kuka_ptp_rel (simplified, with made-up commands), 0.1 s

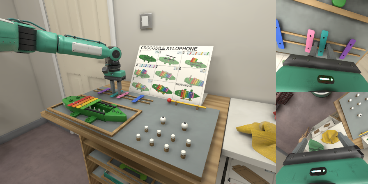R joints 101 37 -86 100 -79 99 -110, 577 -153 281, 0 0 -100, 10 100 0, 110. L joints 83 66 -98 75 91 -75 29, 611 572 37, 0 0 -100, -34 94 0, 32. Torso joints 643. Base. Camera 197 -109 336, 60 71 -36, 76 -65 -4

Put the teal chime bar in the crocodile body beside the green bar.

L: PTP_REL {A1 -0.06, A2 0.02, A3 0.04, A4 -0.03, A5 0.22, A6 -0.10, A7 -0.12}
L: GRIP(0.0)
